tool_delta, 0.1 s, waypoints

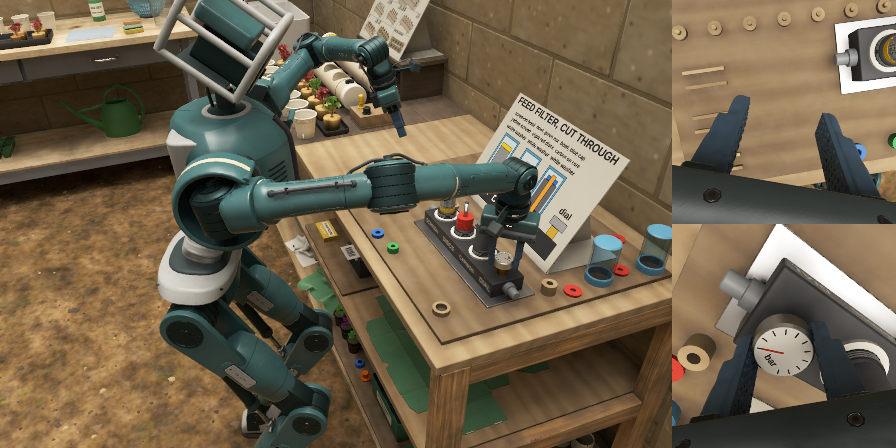R 328 742 953, 1 100 3, -92 0 39, 41. L 143 599 1342, 34 94 -1, -3 0 -100, 51. Base. Camera 834, -2 55 83, 100 4 0

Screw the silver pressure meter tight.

R503501502500501533493 L500500501500500500500
